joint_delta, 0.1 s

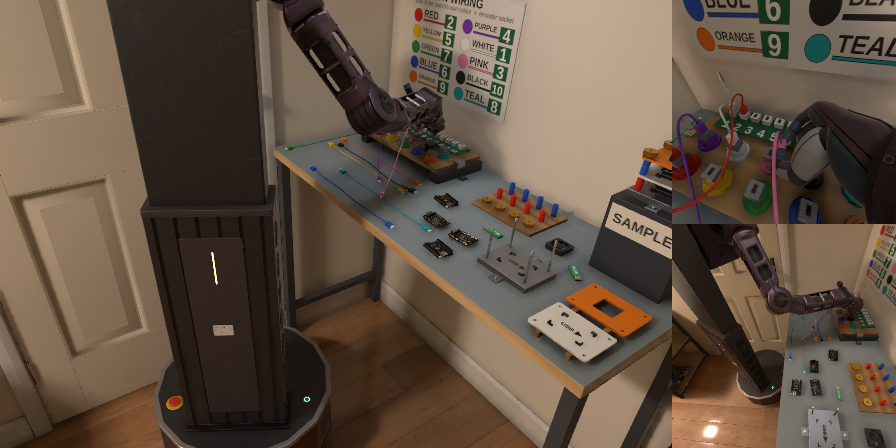R joints -19 32 37 81 57 -36 28, 358 -533 891, 55 31 -78, 49 -87 -1, 3, tips 14 27 90, 15 48 92, 5 38 52, -8 36 47, -19 35 42. Torso joints 806. Base. Camera -1053 -221 1446, 85 -4 -53, -4 -100 1

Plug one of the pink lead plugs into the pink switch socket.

R500500500500500500500497t501508497i502492496m500500500r500500500l500500500 B500500500
